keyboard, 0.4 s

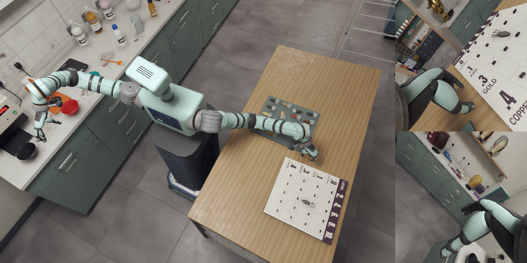R -766 875 552, 0 100 0, -48 0 -88, 81, tips 13 -10 103, 18 89 104, 3 90 105. L 438 1260 529, -4 100 2, -82 -4 57, 25, tips 13 -13 104, 13 -65 106, 5 -37 62. Base. Camera 2213, -10 86 50, 99 12 0

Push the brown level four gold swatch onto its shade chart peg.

R> w1 L> d5 f14 w84 e2
